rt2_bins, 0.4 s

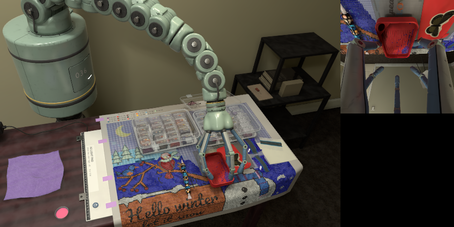R 778 -137 813, 41 -47 -79, 86 -9 50, 101, tips 0 -73 191, 68 -22 191, 28 39 191, -29 39 192, -47 -15 192. Camera 833 -714 1544, -30 68 -67, 90 43 4

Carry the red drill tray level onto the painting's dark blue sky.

0 122 123 135 128 128 121 135 128 128 128 128 128 129 128 128 128 128 128 128 128 128 128
